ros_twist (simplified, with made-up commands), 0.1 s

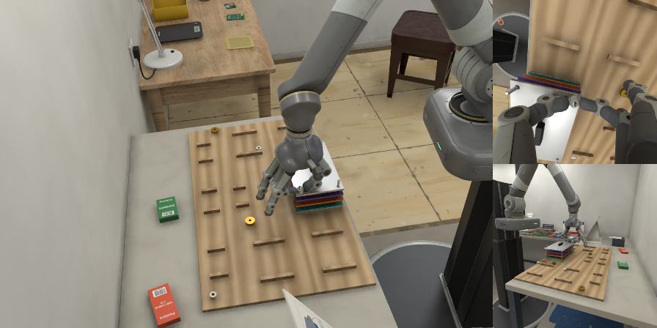R 500 109 90, 0 0 -100, 94 34 0, 15, tips 0 -21 158, 30 95 176, 0 17 160, -30 95 176. Base. Camera 560 1025 966, 6 -76 -65, -100 -2 -7

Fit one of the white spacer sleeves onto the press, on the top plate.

twist: {linear: {x: 0.000, y: 0.000, z: 0.000}, angular: {x: 0.00, y: 0.00, z: 0.00}}
gripper: {position: 0.025}
thumb: {thumb_x: 0.000, thumb_y: -0.010, thumb_z: 0.000}
index: {index_x: 0.000, index_y: 0.087, index_z: -0.046}
middle: {middle_x: 0.000, middle_y: 0.015, middle_z: -0.001}
ring: {ring_x: 0.000, ring_y: 0.085, ring_z: -0.045}
cmd_vel: {linear: {x: 0.000, y: 0.000}, angular: {z: 0.00}}
